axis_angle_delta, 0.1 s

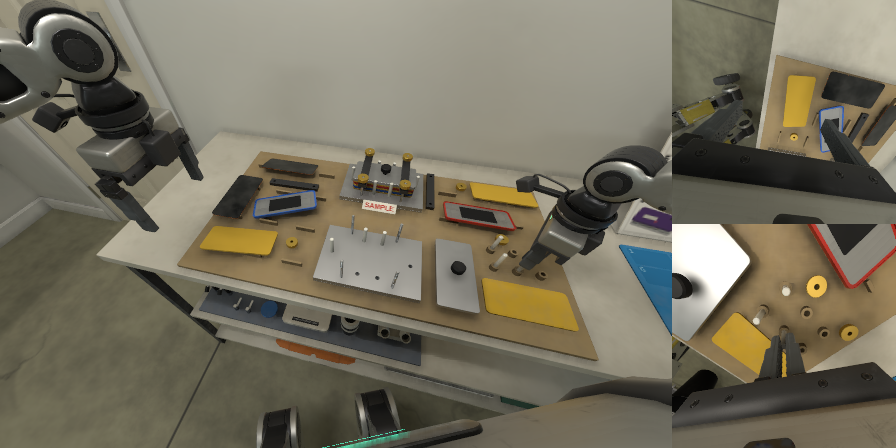R 310 -426 58, 0 0 -100, 60 -80 0, 7. L 454 197 192, 0 0 -100, 92 -39 0, 110. Base. Head -10 50. Camera 116 -13 477, 63 -11 -77, -17 -99 0

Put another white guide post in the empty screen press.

right position: 0.0 0.0 0.4; gripper: 0.0
base: 0.0 0.0 0.0
